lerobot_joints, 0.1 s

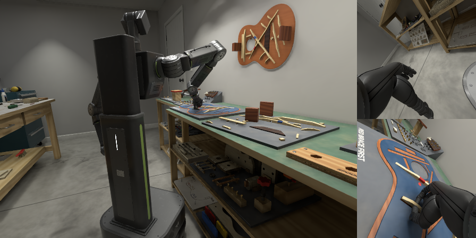R joints -64 142 32 121 37 -50 115, 493 -194 803, 0 0 -100, 100 -9 0, 0, tips 15 29 90, 16 45 92, 5 38 54, -8 35 48, -18 34 44. L joints 8 43 -112 78 135 69 -31, 128 289 436, 6 5 -100, -98 -21 -7, 81, tips 13 10 103, 18 -89 104, 3 -90 105, -11 -90 102, -24 -88 86. Torso joints 641. Base. Camera -798 -629 1035, 89 41 -22, 41 -91 -5
{"right_j1.pos": -64.5, "right_j2.pos": 142.5, "right_j3.pos": 32.2, "right_j4.pos": 120.8, "right_j5.pos": 37.1, "right_j6.pos": -49.6, "right_j7.pos": 114.7, "right_grip.pos": 0, "right_thumb_x.pos": 14.8, "right_thumb_y.pos": 29.5, "right_thumb_z.pos": 90.3, "right_index_x.pos": 16.1, "right_index_y.pos": 45.0, "right_index_z.pos": 92.1, "right_middle_x.pos": 5.5, "right_middle_y.pos": 37.5, "right_middle_z.pos": 53.6, "right_ring_x.pos": -7.9, "right_ring_y.pos": 34.7, "right_ring_z.pos": 48.4, "right_little_x.pos": -18.0, "right_little_y.pos": 34.3, "right_little_z.pos": 43.9, "left_j1.pos": 7.6, "left_j2.pos": 43.1, "left_j3.pos": -112.0, "left_j4.pos": 77.8, "left_j5.pos": 134.8, "left_j6.pos": 68.5, "left_j7.pos": -31.0, "left_grip.pos": 100, "left_thumb_x.pos": 12.7, "left_thumb_y.pos": 10.4, "left_thumb_z.pos": 103.3, "left_index_x.pos": 17.7, "left_index_y.pos": -89.1, "left_index_z.pos": 104.2, "left_middle_x.pos": 3.4, "left_middle_y.pos": -89.6, "left_middle_z.pos": 105.2, "left_ring_x.pos": -10.5, "left_ring_y.pos": -90.1, "left_ring_z.pos": 102.1, "left_little_x.pos": -23.7, "left_little_y.pos": -87.9, "left_little_z.pos": 85.7, "t1.pos": 641.3, "forward.pos": 0.0, "left.pos": 0.0, "turn_left.pos": 0.0}

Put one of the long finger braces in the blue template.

{"right_j1.pos": -65.1, "right_j2.pos": 142.5, "right_j3.pos": 32.3, "right_j4.pos": 120.5, "right_j5.pos": 36.6, "right_j6.pos": -49.7, "right_j7.pos": 115.0, "right_grip.pos": 0, "right_thumb_x.pos": 15.6, "right_thumb_y.pos": 34.2, "right_thumb_z.pos": 88.5, "right_index_x.pos": 16.6, "right_index_y.pos": 40.6, "right_index_z.pos": 90.0, "right_middle_x.pos": 5.5, "right_middle_y.pos": 37.5, "right_middle_z.pos": 53.6, "right_ring_x.pos": -8.0, "right_ring_y.pos": 34.4, "right_ring_z.pos": 48.8, "right_little_x.pos": -17.8, "right_little_y.pos": 34.3, "right_little_z.pos": 43.8, "left_j1.pos": 7.6, "left_j2.pos": 43.1, "left_j3.pos": -112.0, "left_j4.pos": 77.8, "left_j5.pos": 134.8, "left_j6.pos": 68.5, "left_j7.pos": -31.0, "left_grip.pos": 100, "left_thumb_x.pos": 12.6, "left_thumb_y.pos": 10.4, "left_thumb_z.pos": 103.3, "left_index_x.pos": 17.7, "left_index_y.pos": -89.1, "left_index_z.pos": 104.2, "left_middle_x.pos": 3.4, "left_middle_y.pos": -89.6, "left_middle_z.pos": 105.2, "left_ring_x.pos": -10.5, "left_ring_y.pos": -90.1, "left_ring_z.pos": 102.1, "left_little_x.pos": -23.7, "left_little_y.pos": -87.9, "left_little_z.pos": 85.7, "t1.pos": 641.3, "forward.pos": 0.0, "left.pos": 0.0, "turn_left.pos": 0.0}
